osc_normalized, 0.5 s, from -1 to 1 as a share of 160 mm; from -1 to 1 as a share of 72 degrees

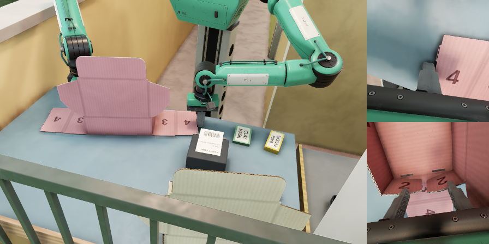R 661 -182 866, 3 0 -100, 87 50 3, 70. L 464 180 792, 0 0 -100, 47 -88 0, 0. Base. Camera 1261 472 1461, -71 -32 -62, -45 89 6

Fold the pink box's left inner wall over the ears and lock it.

[0.000, 0.000, 0.000, 0.000, 0.000, 0.000, -0.31, 0.029, -0.058, 0.132, -0.040, -0.040, 0.001, 1.00, 0.000, 0.000, 0.000]
